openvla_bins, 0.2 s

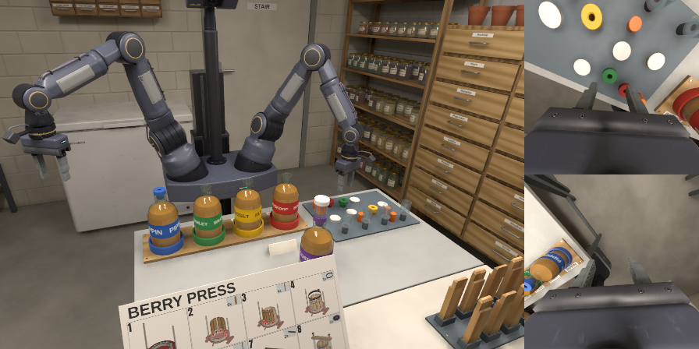R -601 2 929, -2 90 44, -99 -9 14, 60. L 335 47 1297, -3 90 44, -74 28 -61, 53. Base. Camera 1447, 2 -90 -43

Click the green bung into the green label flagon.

128 128 128 128 128 128 140 132 139 135 129 128 128 122 128 128 128
